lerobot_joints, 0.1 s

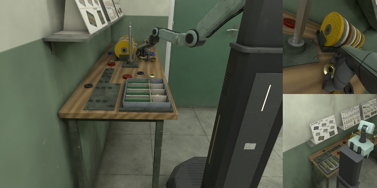R joints -34 38 57 8 -58 -14, 675 451 2, 2 1 -100, 70 71 2, 28, tips 22 24 128, 22 89 130, 8 52 90, -14 48 80. Torso joints 672. Base. Camera -821 479 407, 90 -1 -43, 0 -100 2
{"j1.pos": -33.8, "j2.pos": 38.2, "j3.pos": 56.8, "j4.pos": 8.3, "j5.pos": -57.6, "j6.pos": -13.6, "grip.pos": 24, "thumb_x.pos": 22.3, "thumb_y.pos": 23.6, "thumb_z.pos": 128.5, "index_x.pos": 22.5, "index_y.pos": 88.7, "index_z.pos": 130.1, "middle_x.pos": 8.2, "middle_y.pos": 52.2, "middle_z.pos": 89.8, "ring_x.pos": -13.6, "ring_y.pos": 48.1, "ring_z.pos": 79.7, "t1.pos": 671.7, "forward.pos": 0.0, "left.pos": 0.0, "turn_left.pos": 0.0}

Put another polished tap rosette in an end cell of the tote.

{"j1.pos": -33.8, "j2.pos": 38.1, "j3.pos": 56.8, "j4.pos": 8.3, "j5.pos": -57.4, "j6.pos": -13.6, "grip.pos": 24, "thumb_x.pos": 22.3, "thumb_y.pos": 24.5, "thumb_z.pos": 128.5, "index_x.pos": 22.5, "index_y.pos": 88.7, "index_z.pos": 130.0, "middle_x.pos": 8.2, "middle_y.pos": 52.2, "middle_z.pos": 89.9, "ring_x.pos": -13.6, "ring_y.pos": 48.1, "ring_z.pos": 79.8, "t1.pos": 671.7, "forward.pos": 0.1, "left.pos": 0.0, "turn_left.pos": 0.0}
